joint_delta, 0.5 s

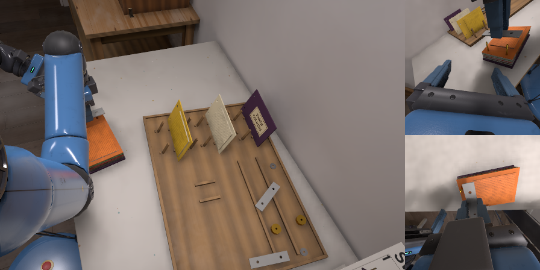R joints -40 17 89 0 -106 70, 430 79 100, 0 0 -100, -50 -86 0, 23. L joints 26 8 72 67 -96 46, 494 191 82, 26 -89 -37, -87 -5 -49, 94. Torso joints 762. Base. Camera 92 -386 758, 56 19 -81, 46 -88 11

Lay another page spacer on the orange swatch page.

R492533437500526508477 L500499502500500501500 B500500500
